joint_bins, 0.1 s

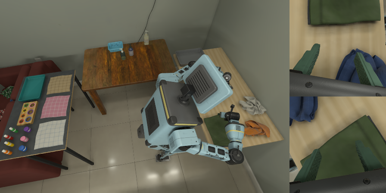R joints 101 27 -84 98 -100 61 -2, 524 1 938, 17 47 -86, 95 -31 2, 65. L joints 104 38 -81 77 -71 79 -66, 571 167 966, -10 -49 -87, -98 20 0, 66. Torso joints 441. Base. Camera -221 -523 2207, 5 55 -83, 99 -14 -4

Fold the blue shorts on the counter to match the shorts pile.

128 121 128 124 123 127 137 144 127 130 130 123 131 132 119 143 128 128 128 128
